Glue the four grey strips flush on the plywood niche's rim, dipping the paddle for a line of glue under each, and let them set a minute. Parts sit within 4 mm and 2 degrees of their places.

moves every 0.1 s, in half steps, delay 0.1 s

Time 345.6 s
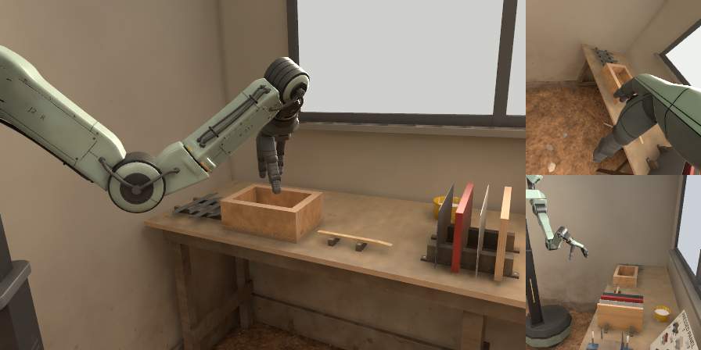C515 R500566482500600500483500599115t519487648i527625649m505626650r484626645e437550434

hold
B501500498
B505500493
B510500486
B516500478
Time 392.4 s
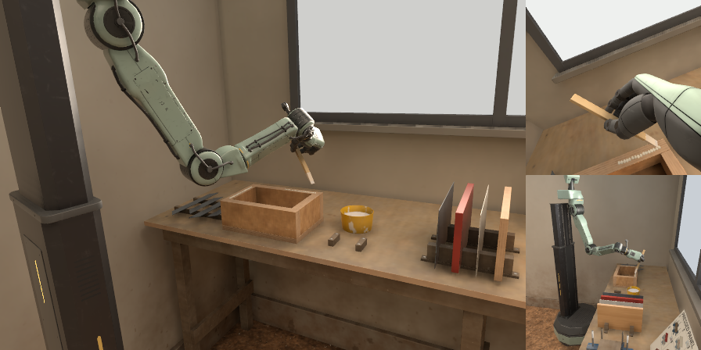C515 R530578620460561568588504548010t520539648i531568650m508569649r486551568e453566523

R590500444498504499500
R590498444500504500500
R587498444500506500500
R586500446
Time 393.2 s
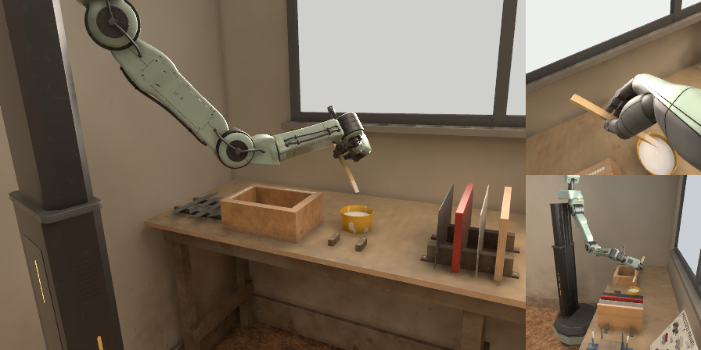C515 R564582599463561570590504544010t520539648i531568650m508569649r486551568e476553519

R501532498
hold
hold
hold
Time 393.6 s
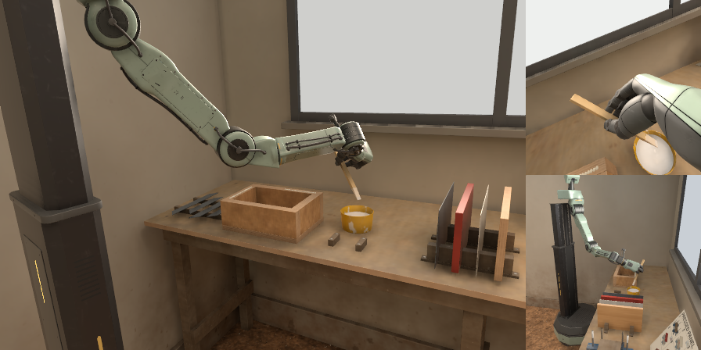C515 R564587598463561570590504544010t520539648i531568650m508569649r486551568e477553519

R500526500
R500554500
R500568500498500499500
R502566501
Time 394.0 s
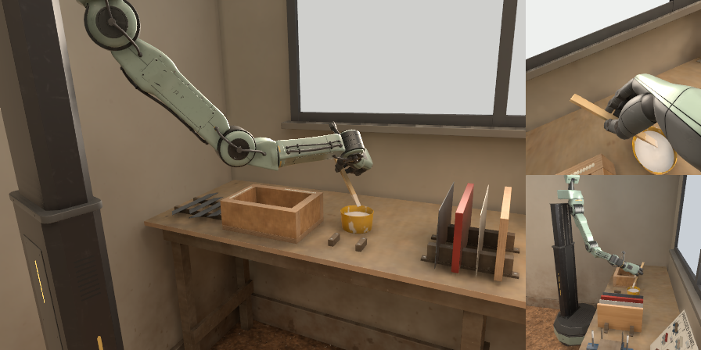C515 R564595598463561570590504544010t520539648i531568650m508569649r486551568e477552519

R500556500
R500542500
R500524500
R500502500497500500500
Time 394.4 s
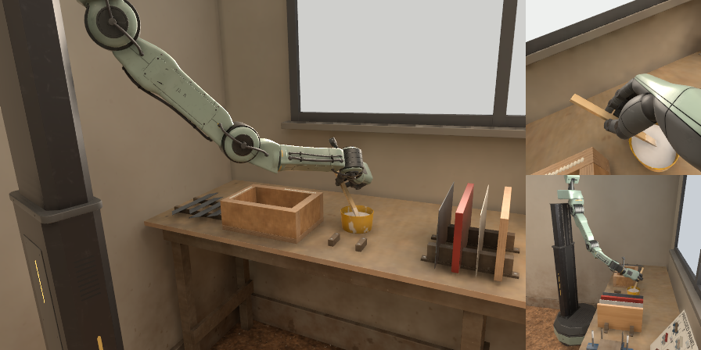C515 R564607598463562570590504544010t520539648i531568650m508569649r486551568e480550520

R500470500
R500444500500500500500
R498428499
R497420500
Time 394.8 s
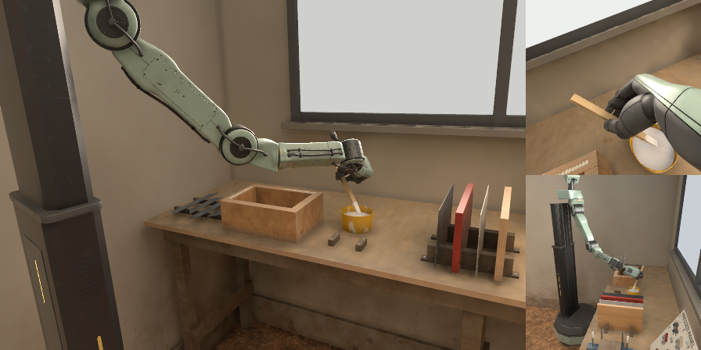C515 R565598598463562569590504544010t520539648i531568650m508569649r486551568e478551519

R493420505
R483428512500498500500
R459448526
R438468540502496501500
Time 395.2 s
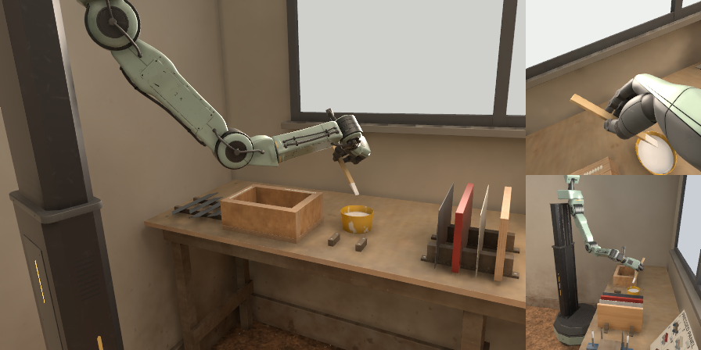C515 R562582600464563569590504544010t520539648i531568650m508569649r486551568e475554519

R419486551
R411494557500496500500
R409500558500494500500
R410500556502494501500
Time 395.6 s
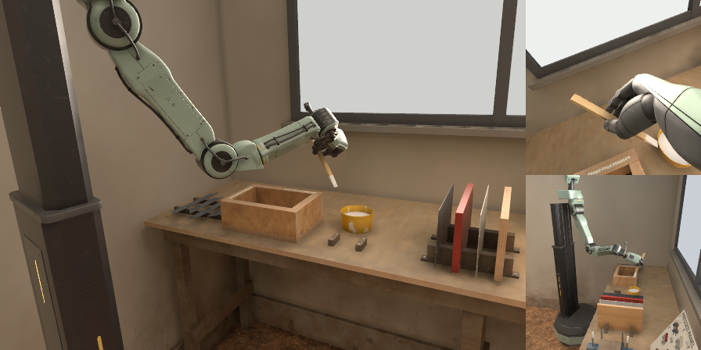C515 R543579612462563568589504546010t520539648i531568650m508569649r486551568e464561522

R411500557502496501500
R410500559502496501500
R410500556500496500500t505528489
R410500556500496500500
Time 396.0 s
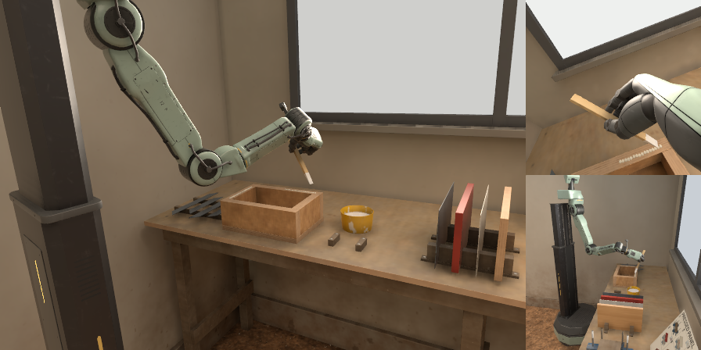C515 R523579624460562567587504549010t520539648i531568650m508569649r486551568e452566524

R414498554502494501500
R422502548
R444512535
R467522520500498500500
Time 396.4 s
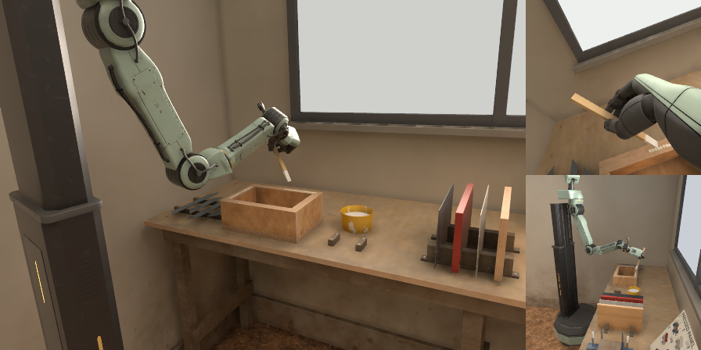C515 R505579636458562566586504551010t520540648i531568650m508570650r486551568e443569525

R485528509
R495530503
R495528503
R489522507
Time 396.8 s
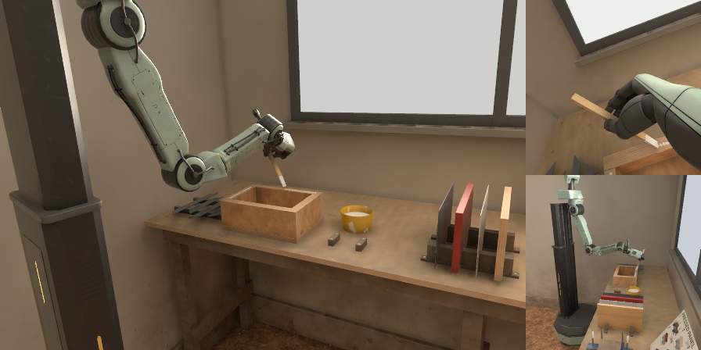C515 R502586638457562566586504552010t520540648i531568650m508570650r486551568e440570525

R473512515
R459504523
R451500530
R451498530
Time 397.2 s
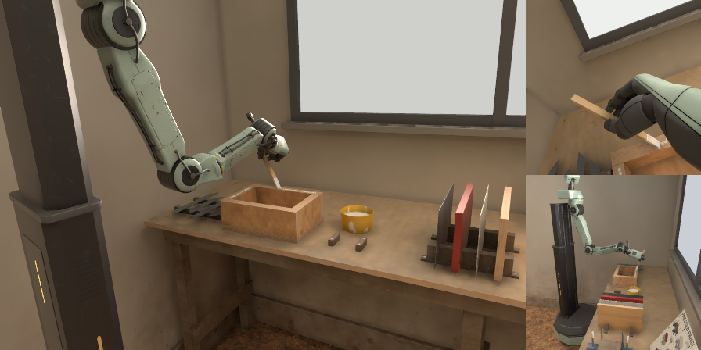C515 R495588642457562565586504552010t520540648i531568650m508570649r486551568e437570525

R452500528
R452500528
R452500528
R452500528
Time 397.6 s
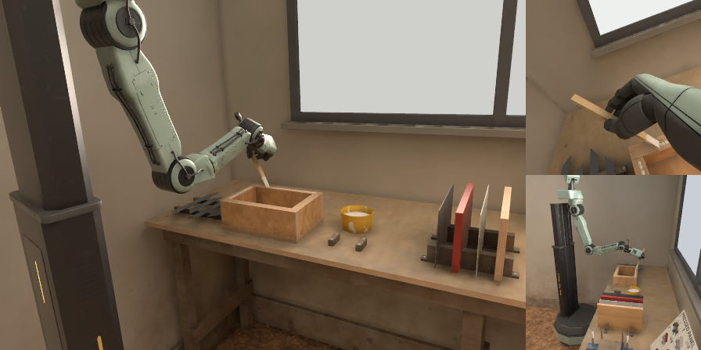C515 R484588648457562566586504551010t520540648i531568650m508570649r486551568e433571525

R455500528
R461494523
R477478513
R496462502
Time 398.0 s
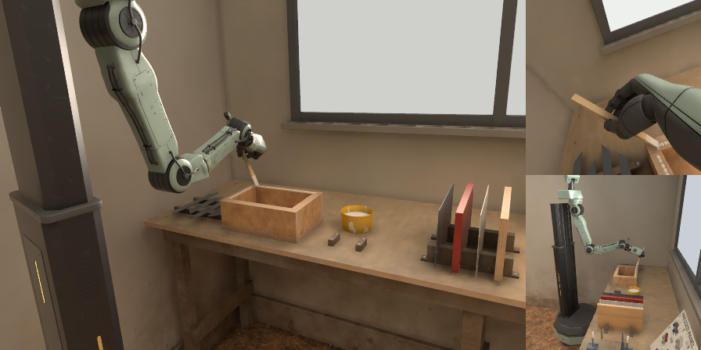C515 R475587654457563565586504551010t520540648i531568650m508570650r486551568e430571527

R513458493
R530466481
R554480467
R576494453500502500500
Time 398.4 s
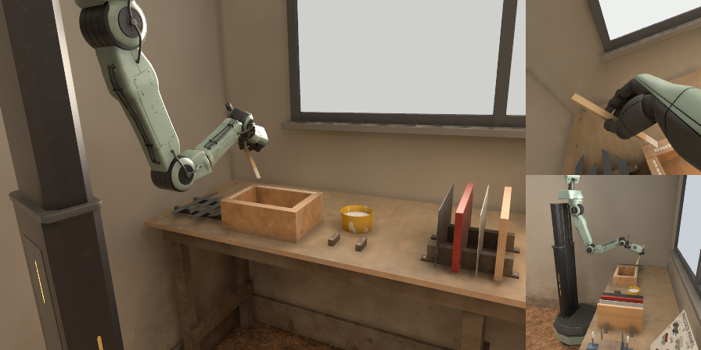C515 R479579651458562566586504551010t520540648i531568650m508570650r486551568e432571528

R589500445
R590500444500502500500
R590498444500504500500
R590500444
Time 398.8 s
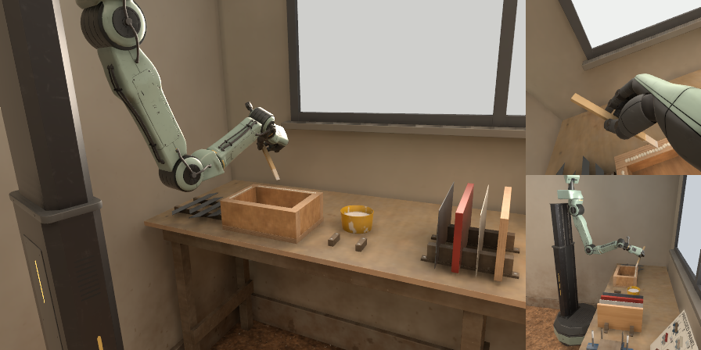C515 R499579639459562566587504550010t520540648i531568650m508570650r486551568e438570526

R590500444500502500500
R590498444500504500500
R590500444
R590500444
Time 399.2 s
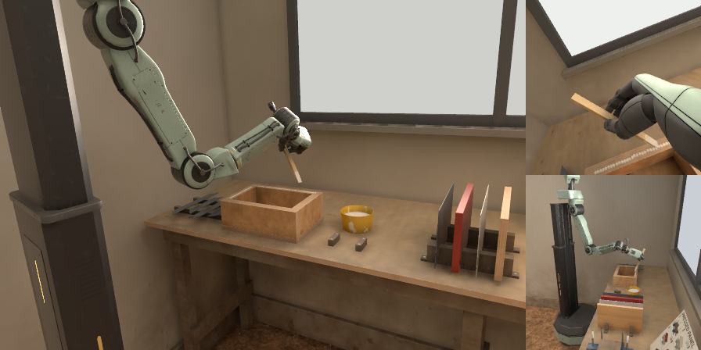C515 R519578626460562568588504548010t520540648i531568650m508570650r486551568e447568524

R590500444498504499500
R590498444
R590498444500504500500
R592498445500504500500
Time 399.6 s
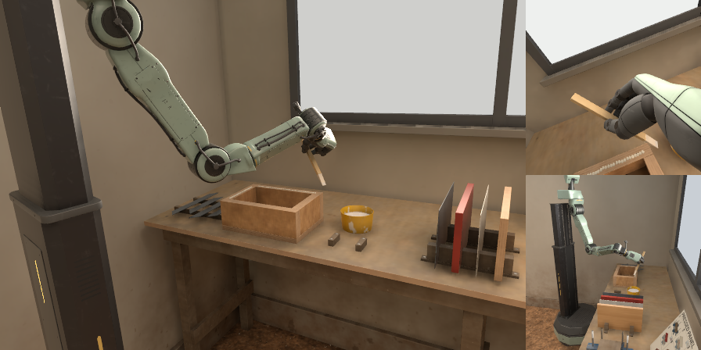C515 R540578614461562568588504547010t520540648i531568650m508570650r486551568e458563522

R590500444
R586502446498502499500
R570512456498504499500
R550522468
